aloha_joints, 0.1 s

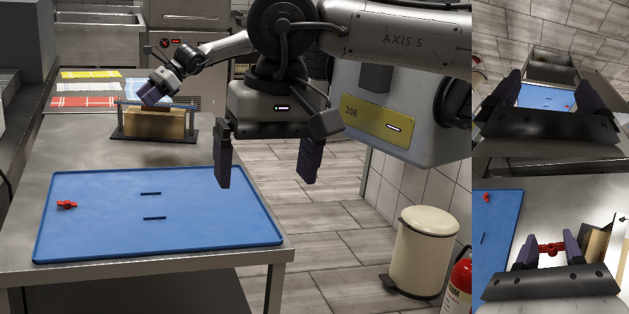R joints 89 115 -101 119 -112 28 21, 367 -603 1009, 79 -7 -61, -9 -100 -1, 43. L joints 119 39 -109 80 112 -92 110, 592 270 1179, 1 -2 -100, 95 -31 1, 94. Torso joints 324. Base. Camera 922 684 1415, -52 -76 -39, -84 55 6
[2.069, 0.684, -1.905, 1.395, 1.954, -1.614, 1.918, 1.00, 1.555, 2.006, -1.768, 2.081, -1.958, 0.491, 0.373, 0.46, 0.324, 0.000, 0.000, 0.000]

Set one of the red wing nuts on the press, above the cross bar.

[2.069, 0.683, -1.905, 1.394, 1.954, -1.615, 1.917, 1.00, 1.498, 2.080, -1.757, 2.063, -1.563, 0.335, -0.096, 0.35, 0.324, 0.000, 0.000, 0.000]
